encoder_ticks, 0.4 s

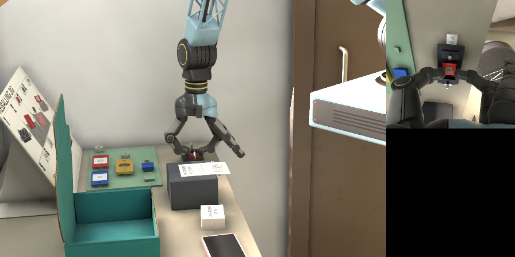R joints -51 41 -26 124 50 23 107, 527 272 32, 2 4 -100, -55 -84 -5, 18, tips 0 -24 158, 30 119 161, 0 18 159, -30 120 161. Torso joints 586. Camera -705 1350 642, 72 -62 -31, -66 -75 -3
1467,2517,1758,3453,2619,2315,3270,18,0,-24,158,30,119,161,0,18,159,-30,120,161,586

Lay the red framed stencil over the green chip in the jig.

1453,2505,1741,3455,2604,2329,3285,16,0,-21,158,30,124,157,0,18,159,-30,125,156,586
